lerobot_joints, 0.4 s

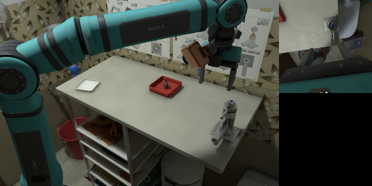R joints 57 1 85 0 93 137, 389 -512 231, 0 0 -100, -24 -97 0, 80. Camera -261 -525 629, 76 32 -56, 34 -94 -7
{"j1.pos": 57.4, "j2.pos": 1.4, "j3.pos": 85.5, "j4.pos": -0.1, "j5.pos": 93.0, "j6.pos": 136.8, "grip.pos": 72}

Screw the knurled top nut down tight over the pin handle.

{"done": true}
